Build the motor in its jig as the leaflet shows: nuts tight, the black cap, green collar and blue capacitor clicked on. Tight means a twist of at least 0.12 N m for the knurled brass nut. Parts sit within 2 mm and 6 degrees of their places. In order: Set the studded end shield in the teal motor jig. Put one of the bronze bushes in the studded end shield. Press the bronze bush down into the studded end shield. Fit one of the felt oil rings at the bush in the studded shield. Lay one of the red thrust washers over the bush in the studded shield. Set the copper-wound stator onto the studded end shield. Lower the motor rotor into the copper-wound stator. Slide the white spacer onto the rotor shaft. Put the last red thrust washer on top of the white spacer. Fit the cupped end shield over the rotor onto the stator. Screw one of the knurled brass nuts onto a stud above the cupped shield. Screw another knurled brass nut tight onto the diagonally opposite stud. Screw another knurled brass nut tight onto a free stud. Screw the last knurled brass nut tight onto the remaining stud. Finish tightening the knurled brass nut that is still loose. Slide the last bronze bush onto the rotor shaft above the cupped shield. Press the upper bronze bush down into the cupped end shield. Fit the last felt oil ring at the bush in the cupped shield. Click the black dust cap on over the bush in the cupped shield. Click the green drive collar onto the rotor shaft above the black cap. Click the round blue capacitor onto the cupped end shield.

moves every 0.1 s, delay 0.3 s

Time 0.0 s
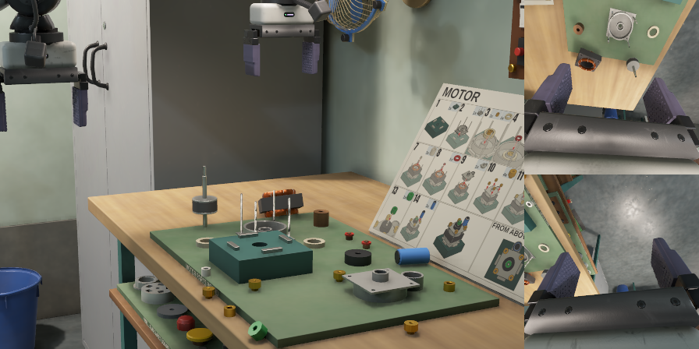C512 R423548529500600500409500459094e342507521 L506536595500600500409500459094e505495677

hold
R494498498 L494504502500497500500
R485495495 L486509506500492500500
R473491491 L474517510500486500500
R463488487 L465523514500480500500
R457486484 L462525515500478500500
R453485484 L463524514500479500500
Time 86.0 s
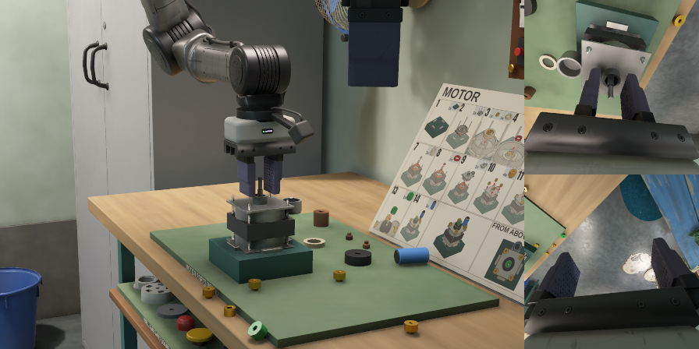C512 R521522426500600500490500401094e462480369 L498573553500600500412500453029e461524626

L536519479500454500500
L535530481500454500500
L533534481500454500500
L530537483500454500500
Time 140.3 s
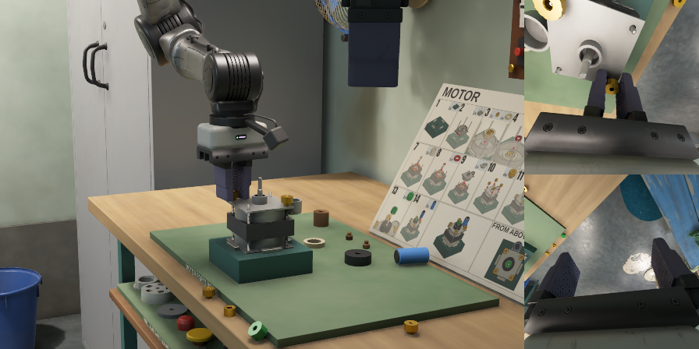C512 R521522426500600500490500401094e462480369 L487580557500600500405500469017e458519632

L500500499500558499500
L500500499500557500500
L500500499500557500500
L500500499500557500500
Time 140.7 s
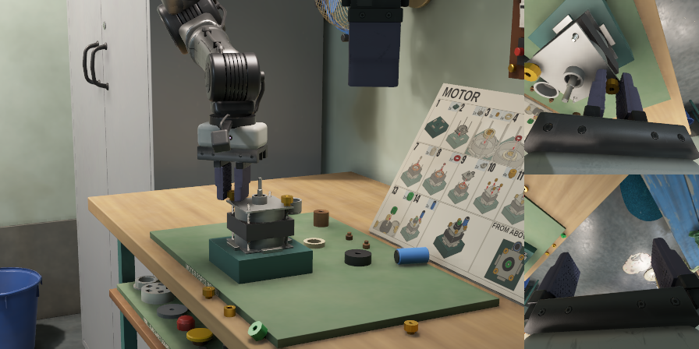C512 R521522426500600500490500401094e462480369 L487580557500600500409500541017e466515634

L500500499500557500500
L499500499500557500500
L499500499500557500500
L499500500500557500500
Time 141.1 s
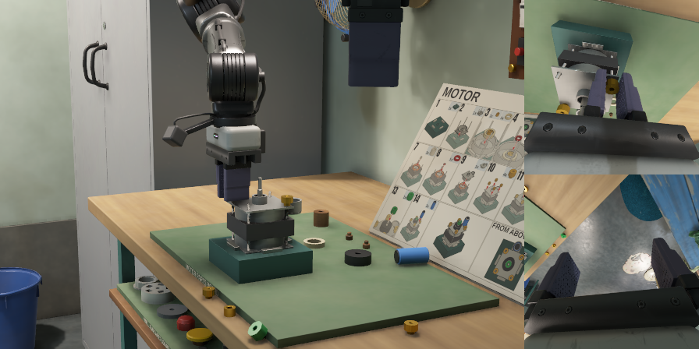C512 R521522426500600500490500401094e462480369 L487580557500600500479500598017e477509634

L499500500500557500500
L499500500500557500500
L499500500499557500500
L500500500499553500500
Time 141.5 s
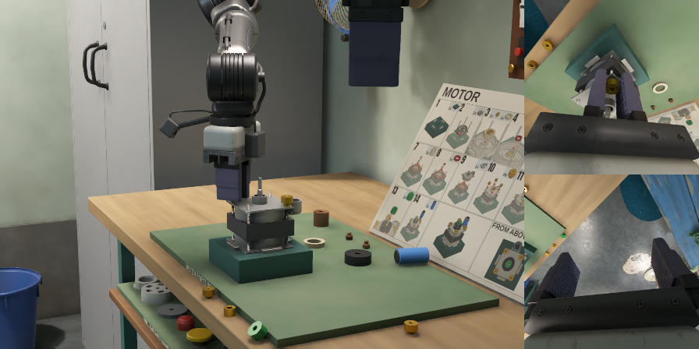C512 R521522426500600500490500401094e462480369 L487580557500600500550500587017e483505634

L500500500500534500500
L500500500500513500500
hold
hold
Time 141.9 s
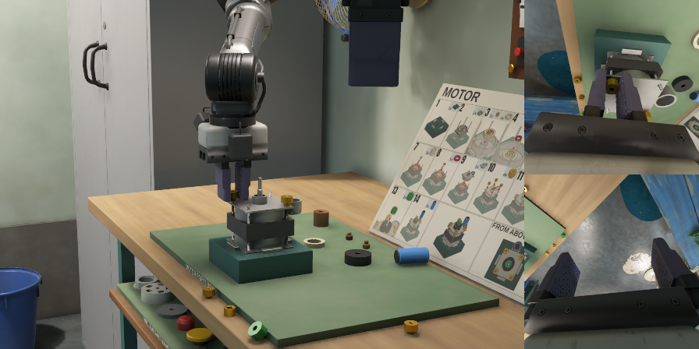C512 R521522426500600500490500401094e462480369 L487580557500600500596500527017e491500632

L500500500500500500510
L500500500500500500506
hold
L500500500500497500500
L500500500500478500500
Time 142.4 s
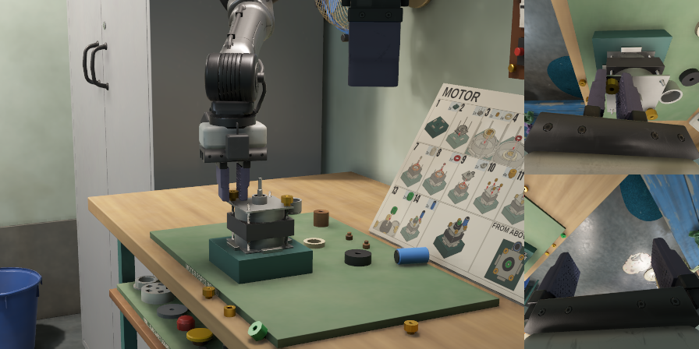C512 R521522426500600500490500401094e462480369 L487580557500600500598500522017e492500631

L500500500500458500500
L499500500500447500500
L500500500500445500500
L500500500500445500500
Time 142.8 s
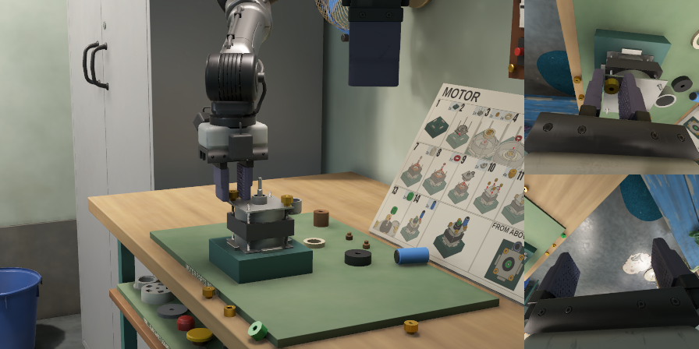C512 R521522426500600500490500401094e462480369 L487580557500600500591500542023e491500632

L500500501500445500500
L500500500500445500500
L500500500500445500500
L500500499500445500500
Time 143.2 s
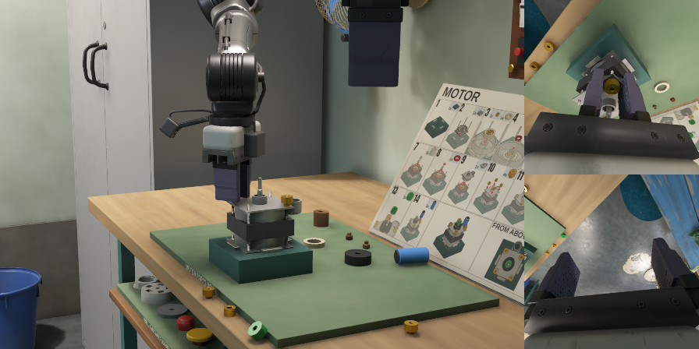C512 R521522426500600500490500401094e462480369 L487580557500600500533500594023e483505634

L500500500500446500500
L500500500500445500500
L500500500500445500500
L500500500500445501500
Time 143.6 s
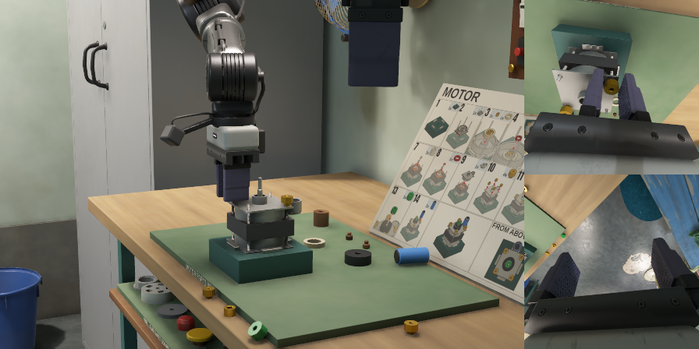C512 R521522426500600500490500401094e462480369 L487580557500600500455500589023e475510635

L500500500500446501500
L500500500500445500500
L500501500500445500500
L500501500500446500500
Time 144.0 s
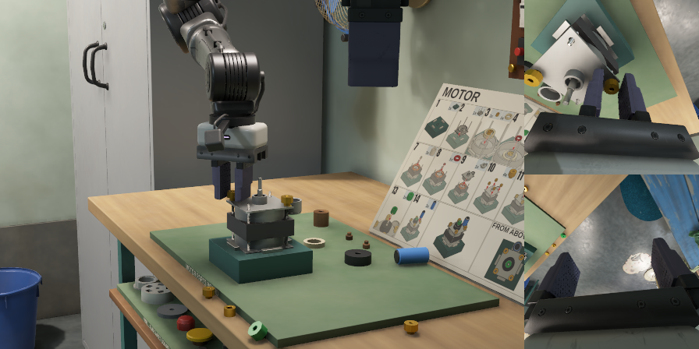C512 R521522426500600500490500401094e462480369 L487580557500600500405500530023e467514634

L500500500500445500500
L500500500500445500500
L500500500500445500500
L500500500500445500500
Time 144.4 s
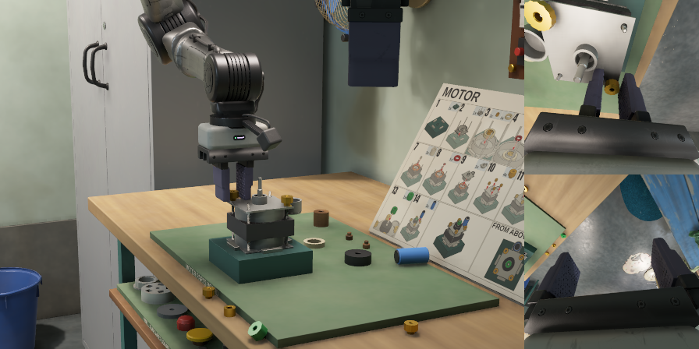C512 R521522426500600500490500401094e462480369 L487580557500600499412500452023e457519632

L500500499500446500500
L500500499500446500500e472514482
L500500500500445500500
L500500500500445500500
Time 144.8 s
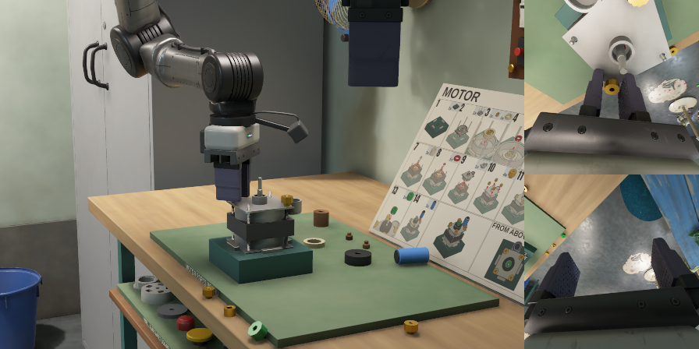C512 R521522426500600500490500401094e462480369 L487580557500600499483499401023e442527625

L500500500500445501500
L500500500500446501500
L500500500500446500500
L500500500501446500500e469511457
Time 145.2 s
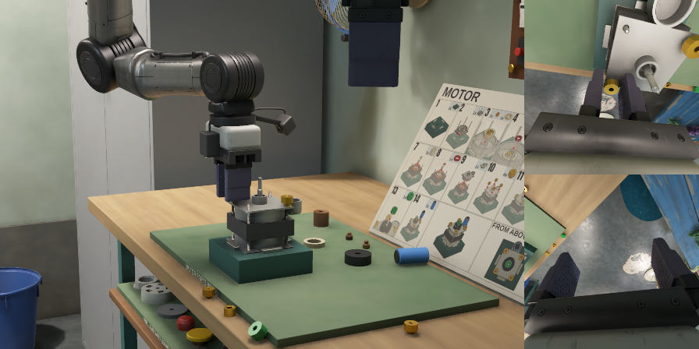C512 R521522426500600500490500401094e462480369 L487580557500600499560499420023e429533615

L500500500501445500500
L501500499500445500500e474508450
L500500499500445500500
L500500500501446500500
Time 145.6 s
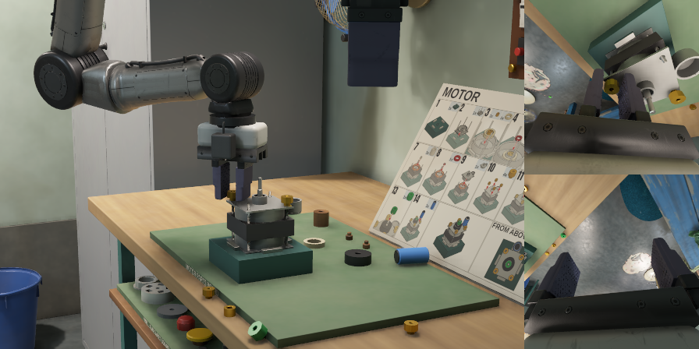C512 R521522426500600500490500401094e462480369 L487580557500600499597500477023e418537602

L500500500501446500500e485500443
L500500499500446500500
L501500500500449500500e494496445
L500500500500468500500
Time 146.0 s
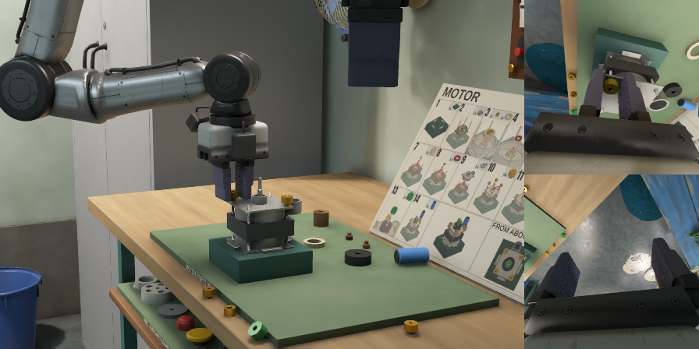C512 R521522426500600500490500401094e462480369 L487580557500600499584501554023e408539578

L501500500501488500500
hold
hold
L500500499500501499486
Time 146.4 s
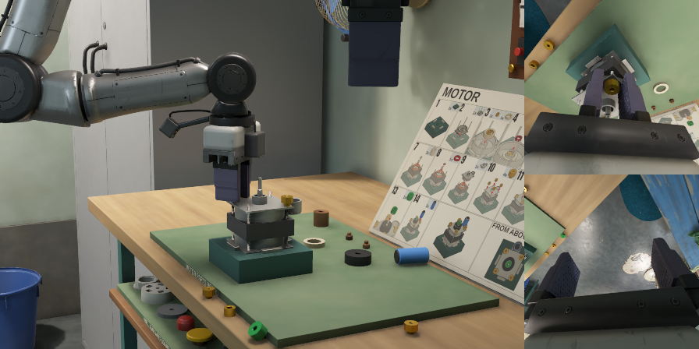C512 R521522426500600500490500401094e462480369 L487580557500600499540501592023e405538557

hold
L500500500500501500500
L500500500500505500500
L500500500500524500500
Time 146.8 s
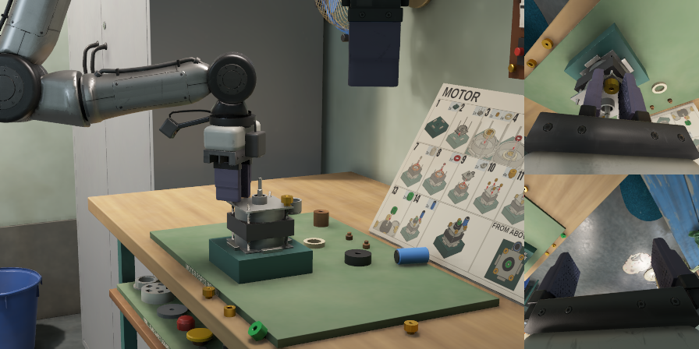C512 R521522426500600500490500401094e462480369 L487580557500600500540500592023e405538557

L500500500500544500500e505505550
L500500500500554500500
L500500501500557500500e515501564
L500500500500558500500
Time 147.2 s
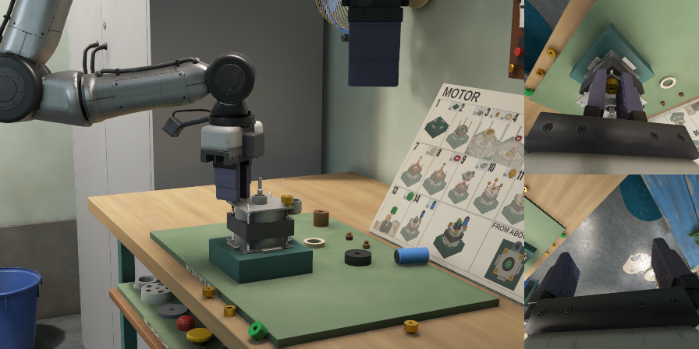C512 R521522426500600500490500401094e462480369 L487580557500600500567500574017e406539567

L500500500500558500500
L501500500500557499500e528492556
L501500500500557499500
L501500500500557499500
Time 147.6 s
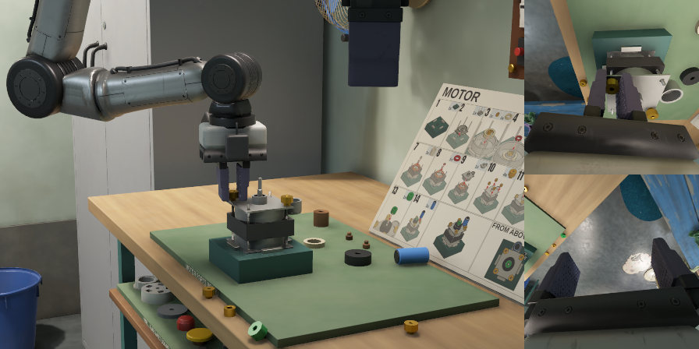C512 R521522426500600500490500401094e462480369 L487580557500600499600500500017e413539592

L501500500500557500500
L501500500500557500500
L501500500500557499500e538483535
L501500500500557499500
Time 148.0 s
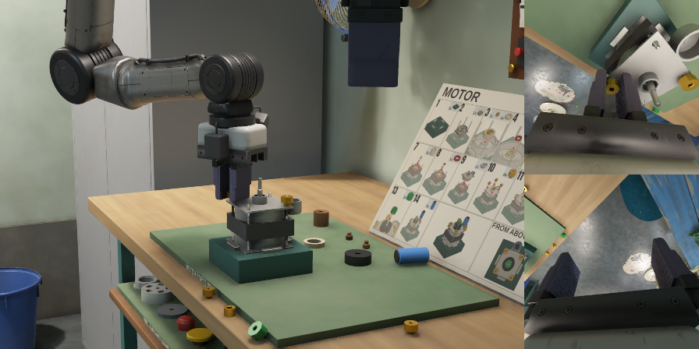C512 R521522426500600500490500401094e462480369 L487580557500600500575500433017e423535608

L501500500500558500500
L501500499500558500500
L501500499500557499500
L501500499500557499500
